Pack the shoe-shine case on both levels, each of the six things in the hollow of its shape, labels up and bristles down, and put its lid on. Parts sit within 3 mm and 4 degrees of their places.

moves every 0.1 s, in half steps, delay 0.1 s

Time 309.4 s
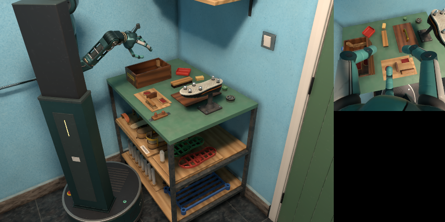C533 R464653645570565530500542409068t500458653i536521653m463521653e369658604

R500540500e500540500
R500550500e496542499
R500554500e492542500
R500546500e496542499
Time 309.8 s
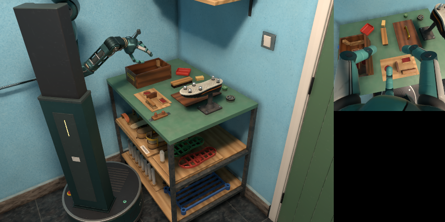C533 R464662645569565530500542409068t500458653i536521653m463521653e369667604

R500540500e500542500
R500540500e500542500
R500542500e500542500
R500540500e502542500
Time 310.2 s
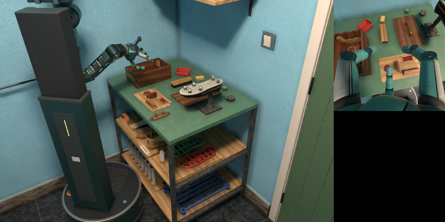C533 R464672645570565530500542409068t500458653i536521653m463521653e368676604

R500540500e500542500
R500540500e500542500
R500542500e500542500
R500544500e500542500
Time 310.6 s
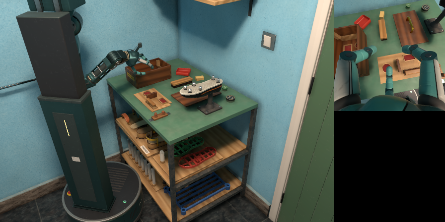C533 R464681645570565530500542409068t500458653i536521653m463521653e368685604

R500542500e500542500
R500540500e500542500
R500540500e500542500
R500540500e500542500
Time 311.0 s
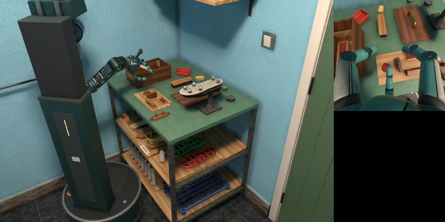C533 R464690645570565530500542409068t500458653i536521653m463521653e368694604

R500540500e502542500
R500540500e502542500
R500542500e500542500
R500542500e500542500
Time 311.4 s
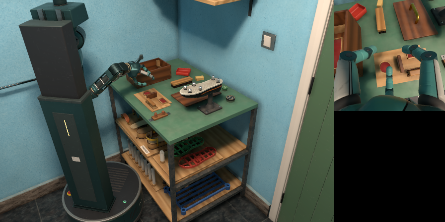C533 R464699645569565530500542409068t500458653i536521653m463521653e368703604

R500542500e500542500
R500536500e504542499
R500528500e508542500
R500518500e506530501
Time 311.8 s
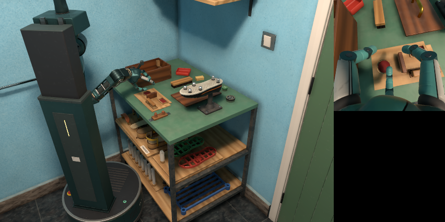C533 R464707645570565530500542409068t500458653i536521653m463521653e369712604

R500508500
hold
hold
hold
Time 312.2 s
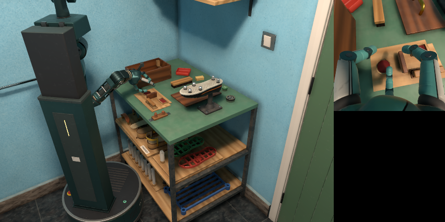C533 R464709645570565530500542409068t500458653i536521653m463521653e370716604

R506492509498498502500
R514480520498494502500
R529466535497488505500
R543458553494486509500
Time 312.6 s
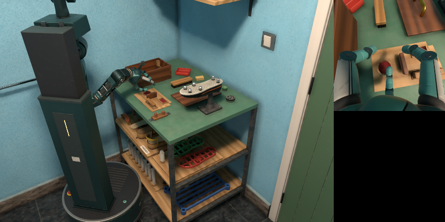C533 R466707647568566531501541409068t500458653i536521653m463521653e374716605

R553452573492484514500
R558452589493480518500
R556456599491480518500
R549460605491482518500
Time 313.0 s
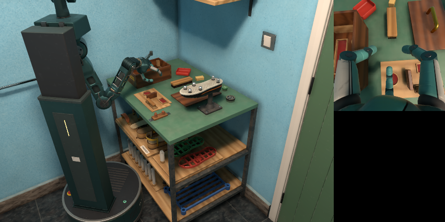C533 R476698662558574535509537408068t500458653i536521653m463521653e403712613

R538462611491484516500
R527462615491484516500
R515464617491484516500
R505468619491484514500
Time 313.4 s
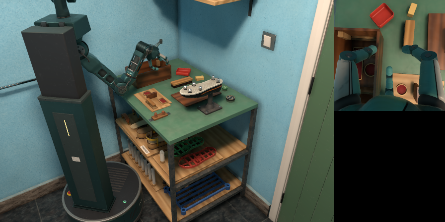C533 R484690686543583535516531406068t500458653i536521653m463521653e425699630

R493472620491484514500
R483478620489484514500
R470488618488484513500
R461500616488484511500
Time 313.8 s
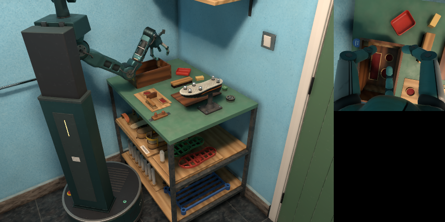C533 R482684711529590532523525406068t500458653i536521653m463521653e433683648

R456518608489484508500
R454538597489484508500
R455564580489484506500
R457582563491486504500
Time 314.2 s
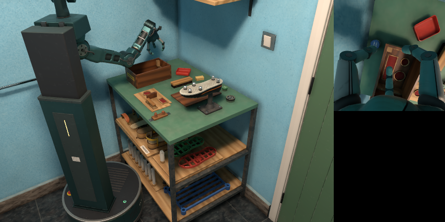C533 R473687734518595525533518407068t500458653i536521653m463521653e430670662

R466590545494490501500
R475586529496492501500
R485568517496494501500
R492544510
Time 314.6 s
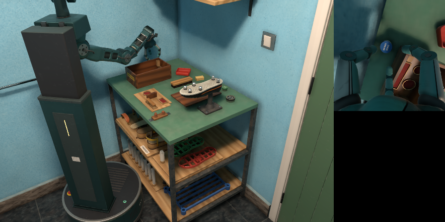C533 R465704745514597520540513409068t500458653i536521653m463521653e425670667

R496520503
hold
R500500500
hold
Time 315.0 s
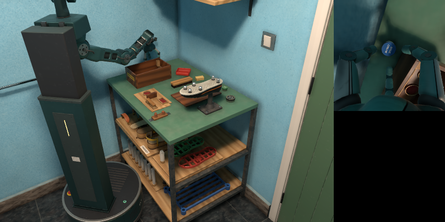C533 R464710746514597520541512410068t500458653i536521653m463521653e424670667

hold
hold
hold
hold
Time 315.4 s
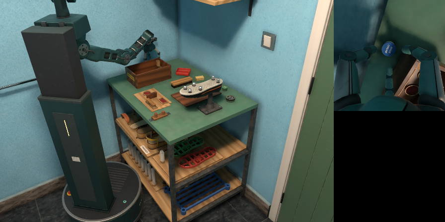C533 R464710746514597520541512410068t500458653i536521653m463521653e424670667

hold
R500512502
R501524506
R504538509500498500500
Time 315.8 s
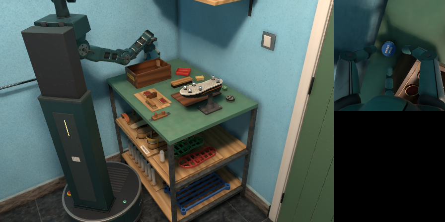C533 R464711746514597520541512410068t500458653i536521653m463521653e424670667

R506542511
R505536507
R503524504500500498500
R500512502
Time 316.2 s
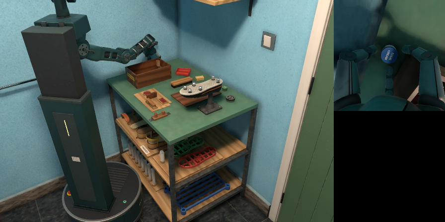C533 R465719748514597520542512410068t500458653i536521653m463521653e425668668

hold
hold
hold
R500504500t500503500i497499500m503498500
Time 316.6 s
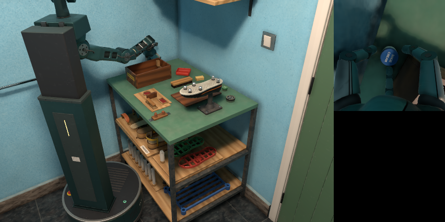C533 R465720748515597519542512410068t500458653i536521653m463521653e425668668

R502506502t500509500i493496500m508495500
R502504502t500512500i489494500m511494500
Rt500512500i489494500m512493499
R500500500t500512500i489494500m511494499
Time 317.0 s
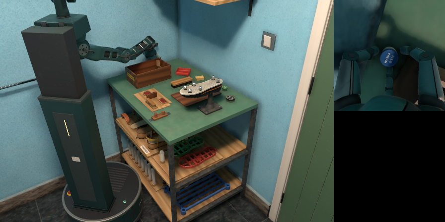C533 R465721748515597519542512410054t500466653i531518653m469518653e425668668

Rt500503499i497498499m504498499
Rt500505498i494496497m508495497
Rt500508495i489494494m512493494
Rt500507497i492495496m510494496
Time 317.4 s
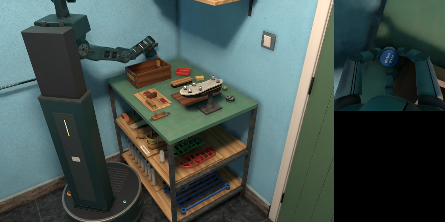C533 R465721748515597519542512410041t500471653i525514653m475515653e425668668

Rt500508497i491495496m511494495
Rt500509497i490494496m512493495
Rt500510496i489494495m513492494
hold
